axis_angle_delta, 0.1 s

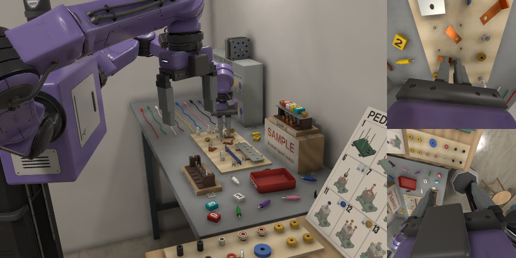R 411 -246 313, 1 0 -100, -76 -65 0, 94. L 506 364 31, 0 0 -100, -100 -4 0, 16. Base. Camera 441 -968 545, -3 94 -35, 100 1 -6

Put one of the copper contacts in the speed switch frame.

right position: -0.1 0.0 0.0
left position: 0.0 0.0 -0.1; rotation: 0.10 -0.94 -0.32 0.1
base: 0.0 0.0 0.0
